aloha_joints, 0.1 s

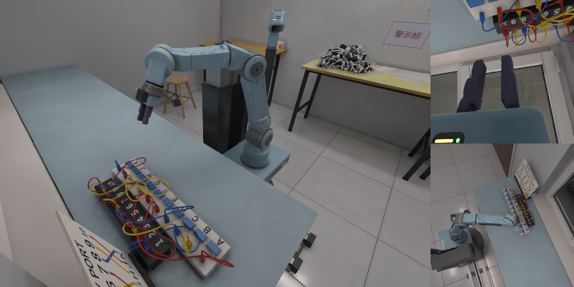R joints 91 15 -23 75 -3 75 -46, -78 -536 223, 0 -49 -87, 100 0 0, 22. Torso joints 176. Base. Camera 478 -782 555, -55 58 -60, 72 70 2
[1.586, 0.268, -0.393, 1.316, -0.053, 1.306, -0.806, 0.30, 0.176, 0.000, 0.000, 0.000]

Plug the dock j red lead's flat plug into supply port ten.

[1.569, 0.173, -0.411, 1.373, -0.147, 1.401, -0.830, 0.30, 0.176, 0.000, 0.000, 0.000]
